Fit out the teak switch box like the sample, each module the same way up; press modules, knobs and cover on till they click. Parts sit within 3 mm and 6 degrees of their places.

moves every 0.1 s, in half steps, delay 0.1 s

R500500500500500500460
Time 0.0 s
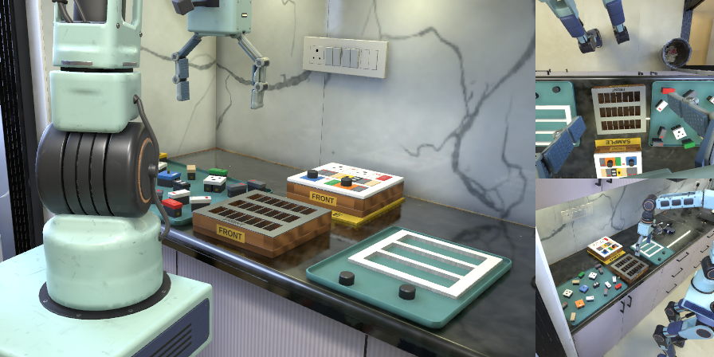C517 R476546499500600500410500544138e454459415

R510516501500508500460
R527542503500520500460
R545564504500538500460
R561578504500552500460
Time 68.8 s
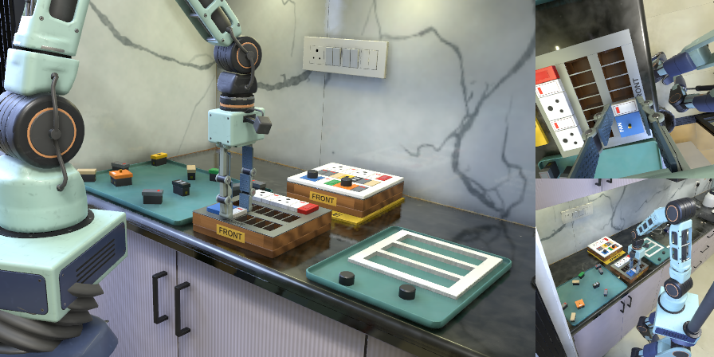C517 R483594507500600500439500421043e432462472

R500504500498500502513
hold
hold
R500498500
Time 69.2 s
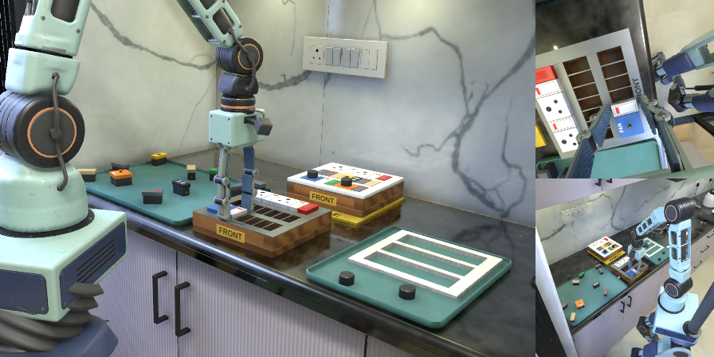C517 R483595507499600499439499421056e432462473

R500494500
R501470504500504500500
R498444512500508500500
R491440541500518500500
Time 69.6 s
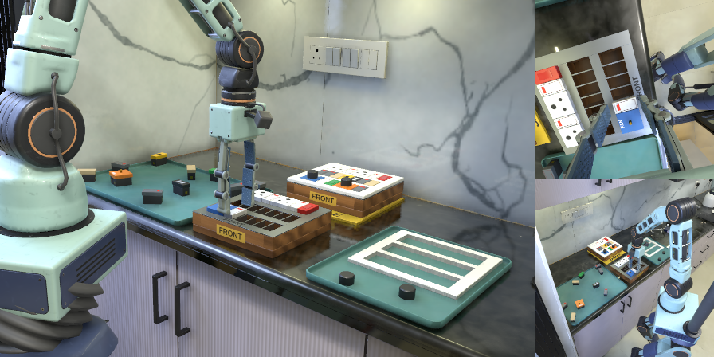C517 R483590508499600499437499422056e431462471

R486450576500530500500
R483468603500540500500
R481486613500546500500
R479496620500550500500
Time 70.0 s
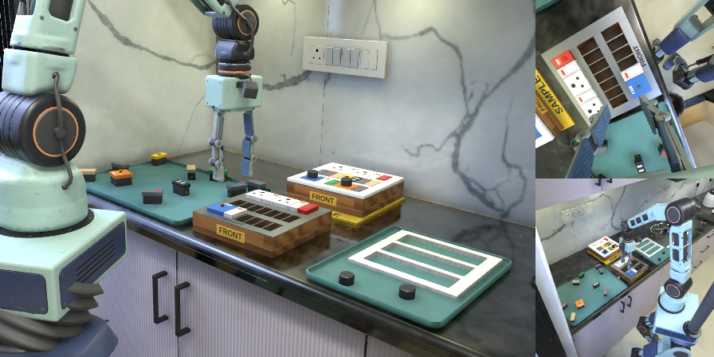C517 R480581525500600499420499440056e428461473

R479500620502552500500
R479500620502554500500
R481500615502554500500
R481502617502554500500
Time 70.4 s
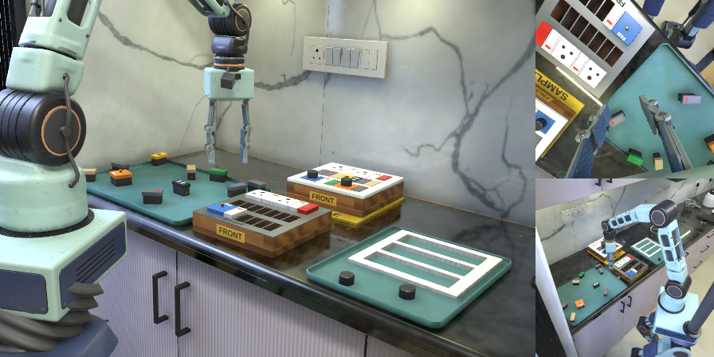C517 R476581551500600499403499475056e431467488

R481502617502554500500
R481500617502552500500
R481500615502548498500
R482500607504542497500
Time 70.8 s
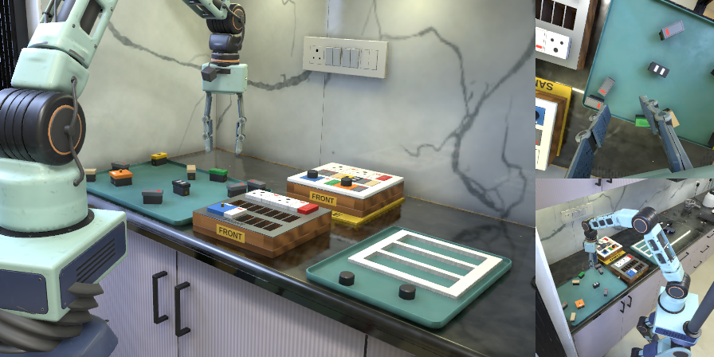C517 R472581577499600498401500514056e432476505

R483500599504534499500
R489500582502526500500
R490500566502520500500
R493500539
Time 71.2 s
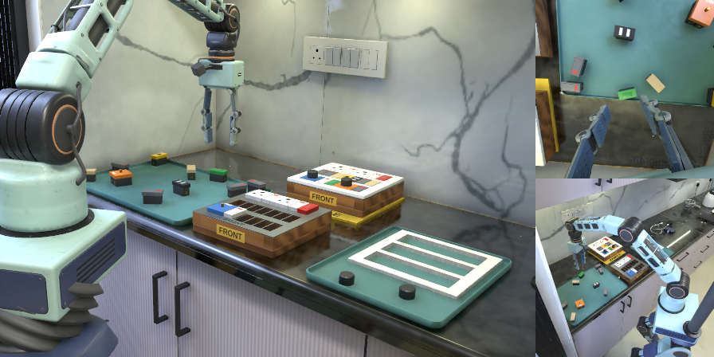C517 R468581597500600499407500538056e432489519

hold
R500500500502500500500
hold
R500504498
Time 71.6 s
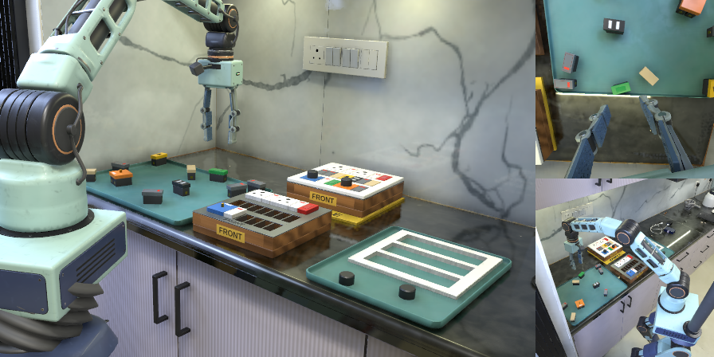C517 R468581600500600500408500540056e432492522

R498522486
R497544474
R495556474500498500500
R496554484
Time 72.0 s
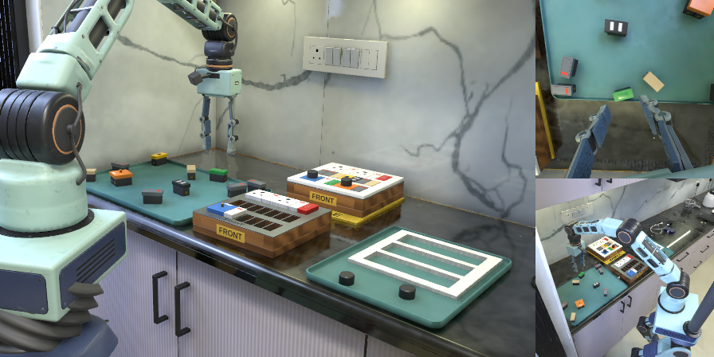C517 R467587597500600500408500540056e431491521

R499548492
R502538498
R502528500
R500520500
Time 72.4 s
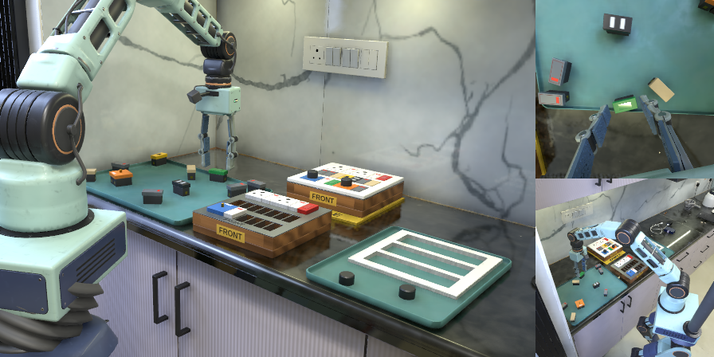C517 R467597595500600500408500539056e431492522

R500510500
hold
R500500500
hold
R500500500500500500480
hold
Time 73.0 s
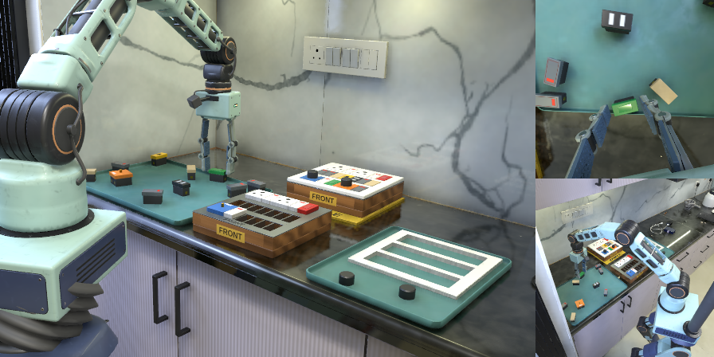C517 R467599595500600500408500539056e432493523

hold
hold
hold
hold
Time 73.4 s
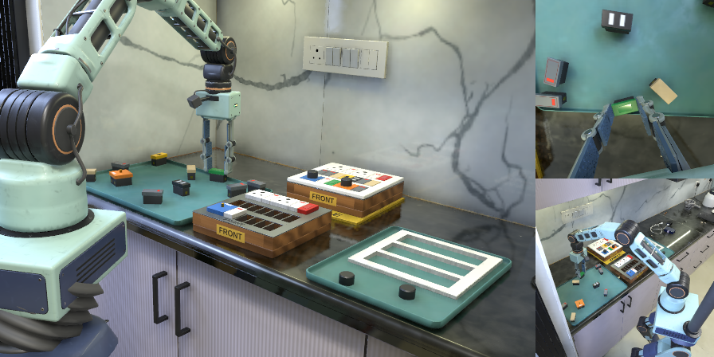C517 R467599595500600500408500539043e432493523

R500494500
R500468500500500500490
R501438496500498500500
R506426469500486500500
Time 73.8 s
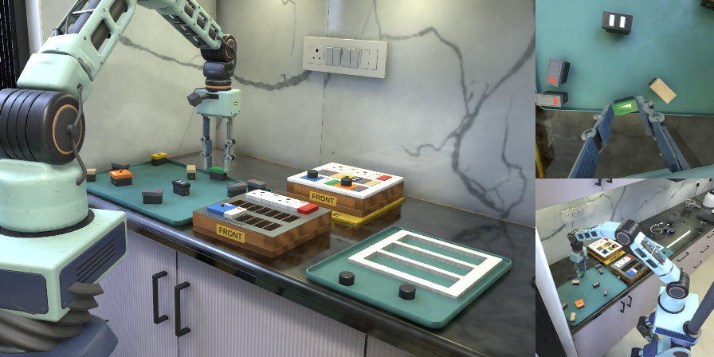C517 R467596595500600500408500539043e431492522

R514430438498474500500
R522452408498464500500
R526474390498456500500
R527492382498450500500
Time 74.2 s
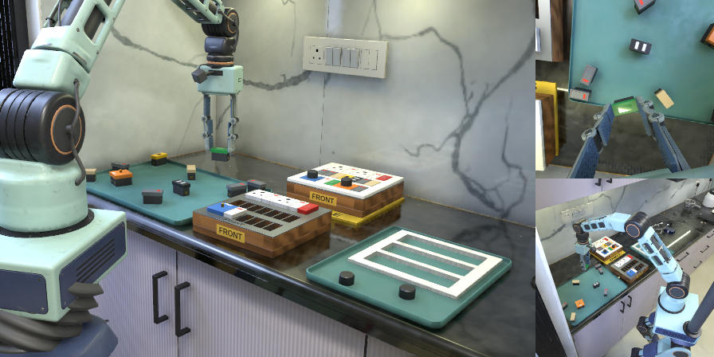C517 R470582583501600500403501523043e431480510

R529498379498448500500
R529500379498446500500
R528500377498444500500
R529500379498442500500
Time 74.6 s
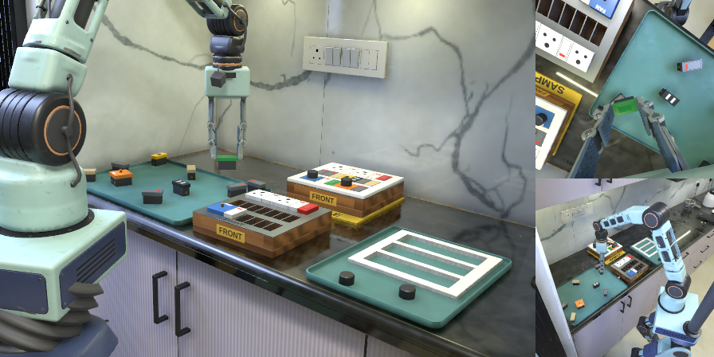C517 R476581557501600500401501484043e432469492

R529500381498444500500
R529500381498446500500
R527500384498450500500
R524500390498456500500
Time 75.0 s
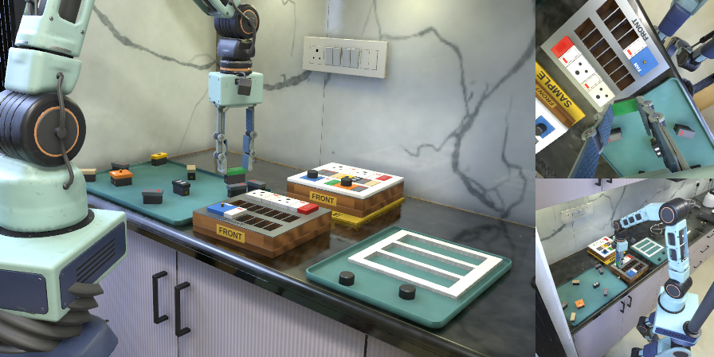C517 R482581531500600501416501445043e431463477

R523500398498464500500
R521500413498472500500
R515500431498480500500
R509500462498488500500
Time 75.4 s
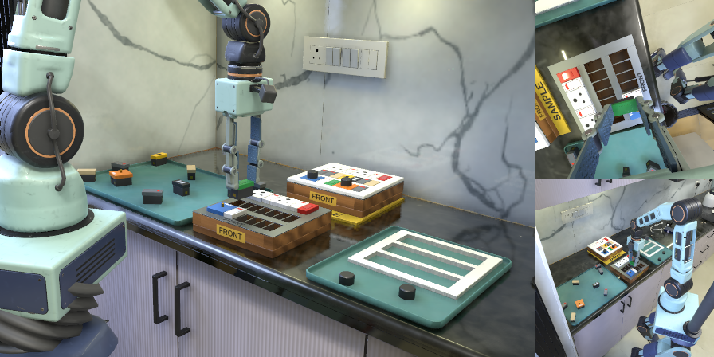C517 R487581508500600501435501424043e428460467

hold
hold
hold
R500510500
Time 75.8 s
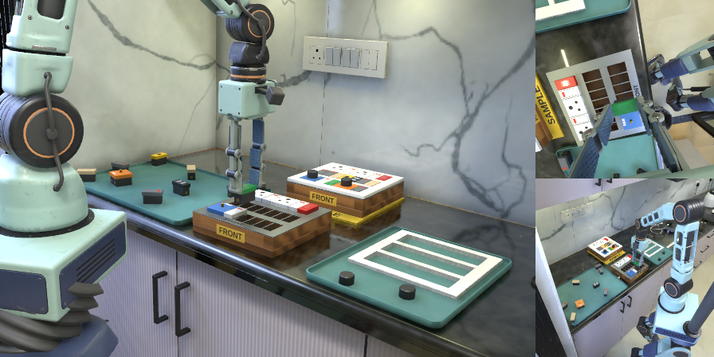C517 R488581504500600500439500421043e427460465

R500520500
R500524500
R500522500
R500522500
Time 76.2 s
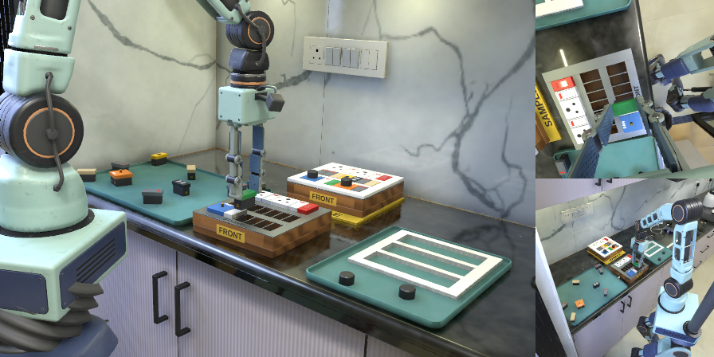C517 R488584504499600500439500421043e429461467

R500520500
R500516500
R500516500
R500516500
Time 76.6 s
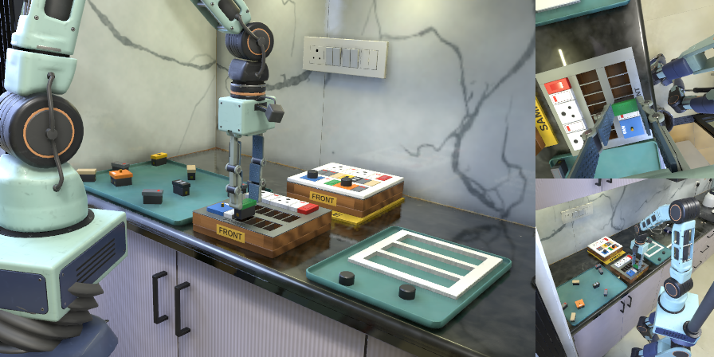C517 R488589504500600500439500421043e431461469

R500516500
hold
R500506500
R500506500
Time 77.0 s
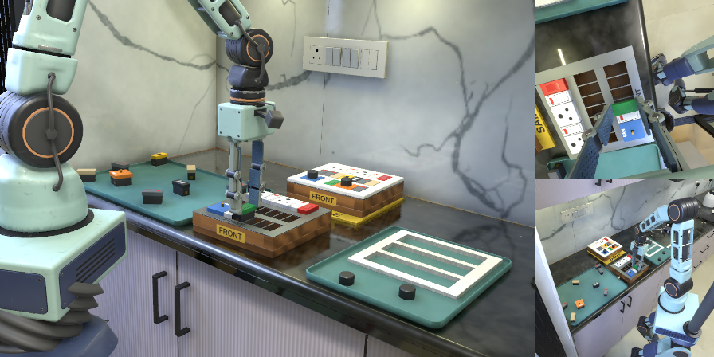C517 R488591504500600500439500421043e432462470

hold
R500508500
R500518500
R500528500
R500534500
R500536500
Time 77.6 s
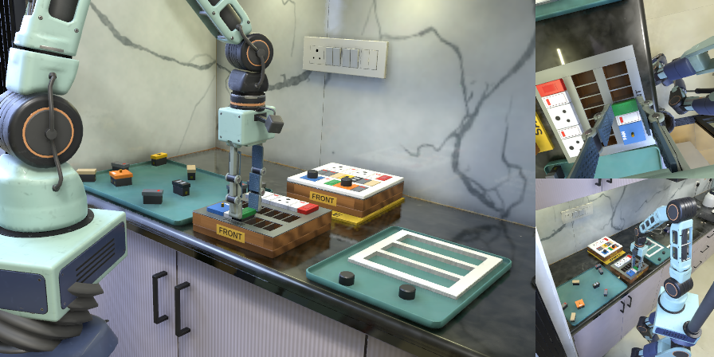C517 R488593504500600500439500421043e434462471

R500540500
R500532500
R500526500
R500518500
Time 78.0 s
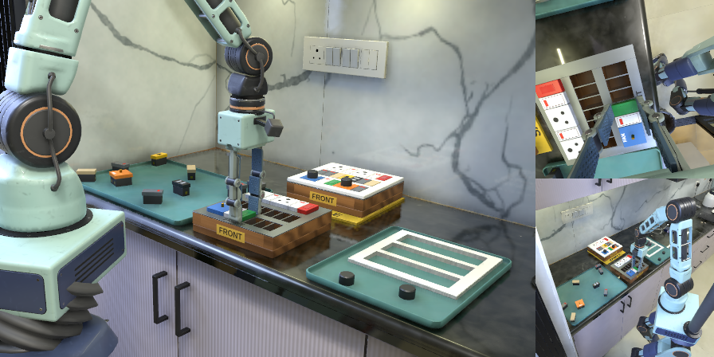C517 R488594504500600500439500421043e435463472

R500510500
R500502500
R500500500
hold
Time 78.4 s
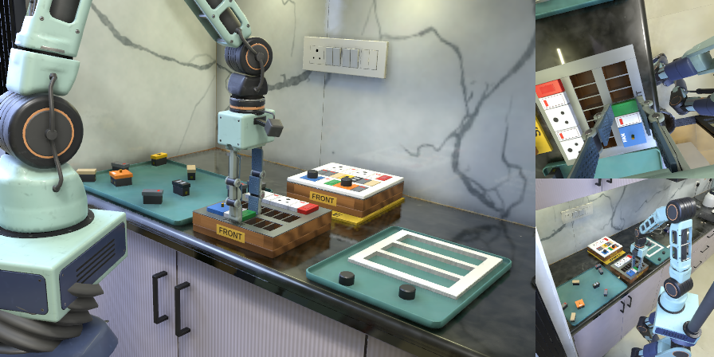C517 R488594504500600500439500421043e434463471

hold
R500500500498500500513
hold
hold
hold
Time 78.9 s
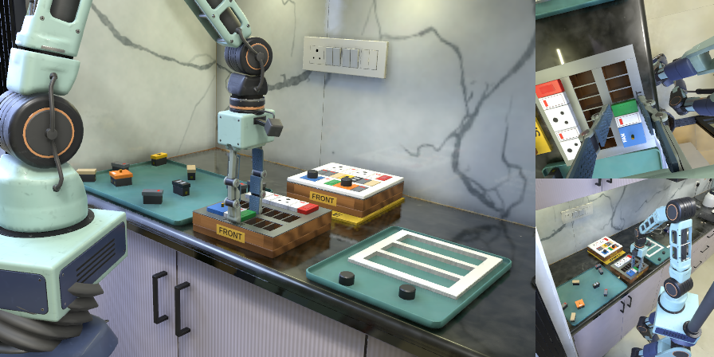C517 R488594504500600500439500421055e434463471

R498484502
R495452507500502500500
R475436523500504500500
R448444551500506500500
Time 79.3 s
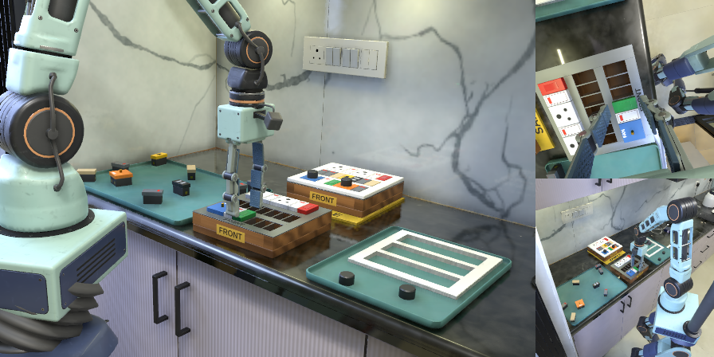C517 R487590504500600500439500421056e431461469

R425466574500506502500
R414484586500508502500
R409494591500510500500
R411498590500512500500
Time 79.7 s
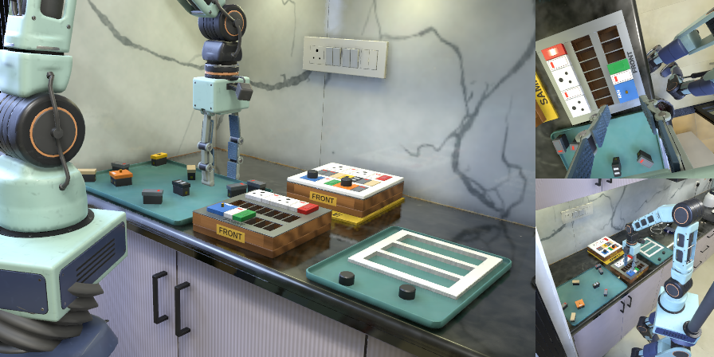C517 R473581519500600500435500424056e424460467

R409500593500512502500
R409502593502512502500
R409502591502512502500
R409500589502512502500
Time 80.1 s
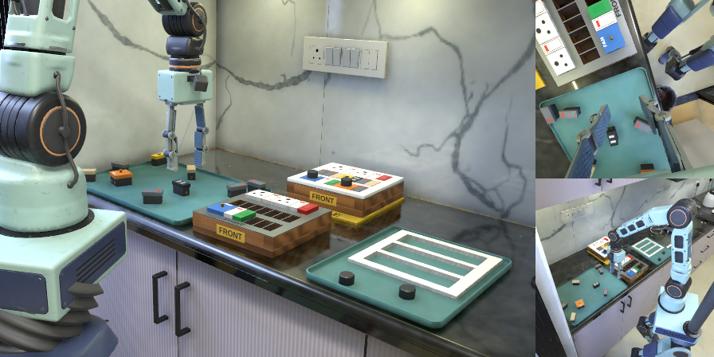C517 R453581539500600499428500430056e422461473

R411500590502512502500
R409500593502510502500
R409502591500510500500
R411500590500510500500
